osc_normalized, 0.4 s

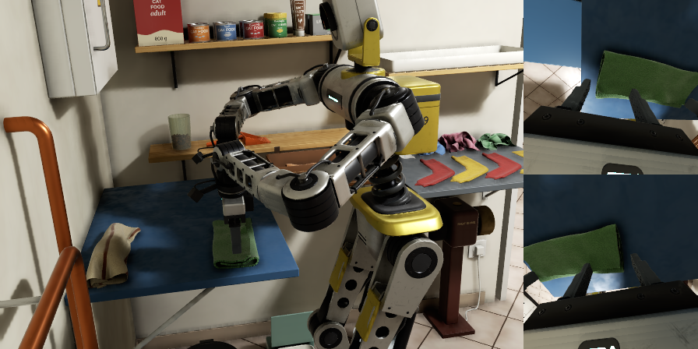R 364 -110 67, 1 13 -99, -8 -99 -13, 70. L 380 99 65, -1 -12 -99, -7 -99 12, 70. Base. Camera 483 1213 588, -14 -94 -31, -98 17 -5

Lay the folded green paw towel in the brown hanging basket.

[0.000, 0.010, -0.179, 0.000, 0.002, -0.032, -0.27, 0.024, -0.014, -0.174, 0.001, 0.001, -0.033, -0.28, 0.000, 0.000, 0.000]
